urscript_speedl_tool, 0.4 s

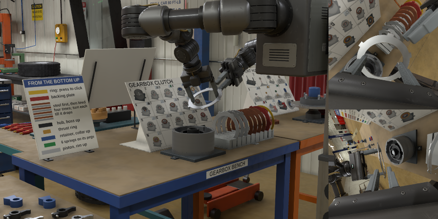R 219 195 1838, -62 51 -60, 36 86 36, 22. L 156 233 1780, 36 87 34, 91 -25 -32, 87. Camera 1268, 0 16 99, 100 0 0

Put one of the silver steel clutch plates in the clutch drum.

speedl(in_tool([0.000, 0.086, -0.082, -0.63, 0.01, 0.01]), a=5) # right
rq_move(203) # right
speedl(in_tool([-0.060, -0.034, 0.009, 0.12, -0.43, 0.44]), a=5) # left
rq_move(1) # left
